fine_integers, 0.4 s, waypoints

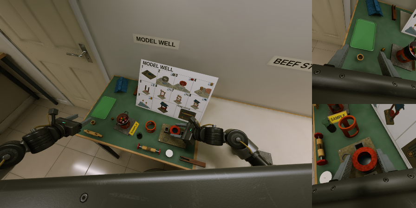R 384 -124 50, 41 67 -61, 86 -52 0, 59. L 445 368 120, 75 -25 -62, -32 -95 0, 71. Base. Camera 121 -3 707, 56 -3 -83, -5 -100 0
38371,-12396,4972,-21695,-12229,-10633,5875,44549,36839,11986,26675,-4295,13011,7118,0,0,0

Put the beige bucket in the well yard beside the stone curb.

38216,-12672,5260,-21723,-12204,-10623,7190,44560,36843,11625,26700,-4239,13021,7118,13,0,1
